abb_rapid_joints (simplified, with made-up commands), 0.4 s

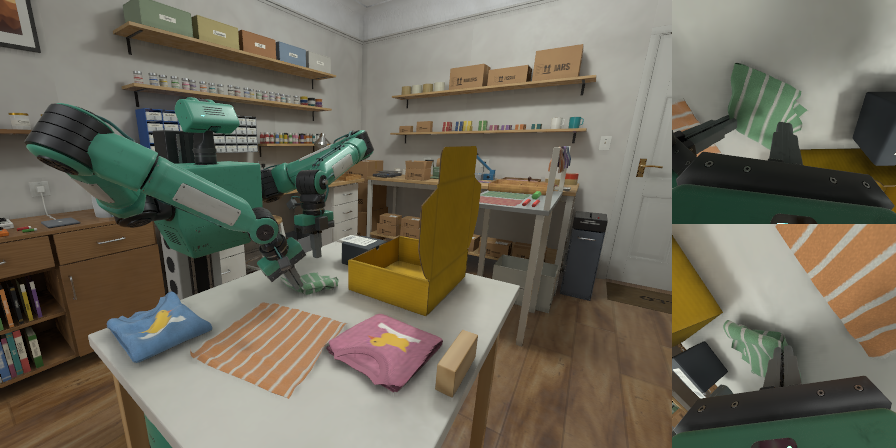R joints 121 29 -131 115 -60 30 79, 519 -35 32, 5 48 -87, -29 -83 -47, 2. L joints 117 27 -111 114 105 -73 69, 502 67 87, 8 0 -100, 20 98 2, 0. Torso joints 473. Base. Camera 1094 -589 401, -60 76 -25, 78 62 0
T_ROB_R: MoveAbsJ [121.2,28.7,-131.1,114.6,-59.8,30.2,78.9], v10, fine, tool0;
T_ROB_R: g_MoveTo 2.1;
T_ROB_L: MoveAbsJ [117.1,26.8,-110.9,113.6,104.8,-73.1,69.2], v10, fine, tool0;
T_ROB_L: g_MoveTo 0.0;
Set_torso [472.8];
Set_base [0.0,0.0,0.0];

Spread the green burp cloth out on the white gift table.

T_ROB_R: g_MoveTo 1.4;
T_ROB_L: MoveAbsJ [113.5,29.3,-112.0,107.9,106.2,-74.7,61.0], v150, fine, tool0;
Set_base [-0.1,0.2,0.0];
